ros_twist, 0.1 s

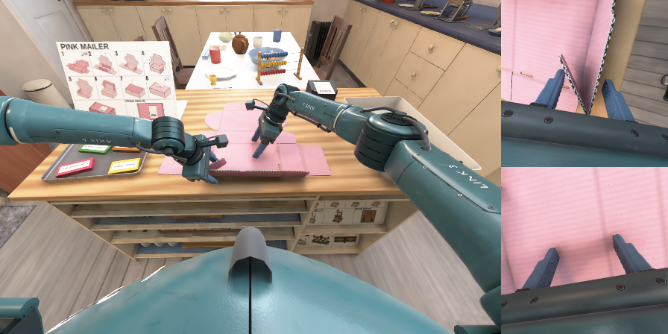R 617 -19 818, -1 42 -91, 100 3 0, 80. L 475 109 847, 34 -27 -90, -93 2 -36, 55. Base. Head 0 48. Camera 107 0 1272, 67 0 -74, 0 -100 0

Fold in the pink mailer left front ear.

right_twist: {linear: {x: 0.000, y: 0.000, z: 0.050}, angular: {x: 0.00, y: 0.00, z: 0.00}}
right_gripper: {position: 0.080}
left_twist: {linear: {x: 0.002, y: -0.001, z: 0.008}, angular: {x: 0.00, y: 0.00, z: 0.00}}
left_gripper: {position: 0.015}
cmd_vel: {linear: {x: 0.000, y: 0.000}, angular: {z: 0.00}}
head: {pan: 0.00, tilt: 0.00}
